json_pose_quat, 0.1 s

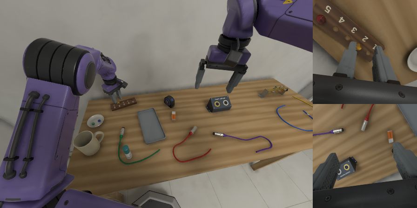R 477 -107 314, 0 0 -100, 0 100 0, 94. L 568 354 77, 0 0 -100, -92 39 0, 30. Base. Camera 129 17 552, 68 15 -72, 21 -98 0
{"right": {"position": [0.477, -0.107, 0.314], "rotation": [0.001, 0.000, -1.000, 0.000], "gripper": 0.094}, "left": {"position": [0.568, 0.354, 0.077], "rotation": [0.001, -0.552, 0.834, -0.001], "gripper": 0.030}, "base": [0.000, 0.000, 0.000]}

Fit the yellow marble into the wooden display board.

{"right": {"rotation": [0.000, 0.000, -1.000, 0.000]}, "left": {"position": [0.544, 0.349, 0.120], "rotation": [-0.001, -0.552, 0.834, -0.001]}}
